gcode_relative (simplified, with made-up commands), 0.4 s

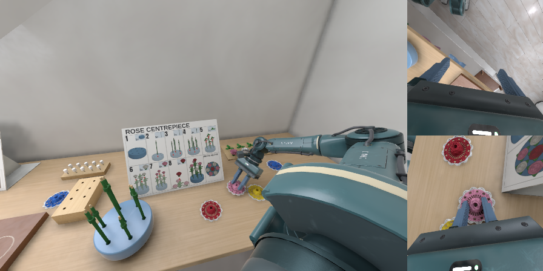R 304 -460 26, 11 56 -82, 98 -18 1, 30. L 338 331 235, 0 0 -100, 0 100 0, 110. Base. Head -43 30. Camera 96 -61 523, 64 -59 -50, -68 -73 0

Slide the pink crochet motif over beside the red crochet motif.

T1 G91 G1 X-32.9 Y42.6 Z-5.2 A0.0 B0.0 C0.0 S15.1
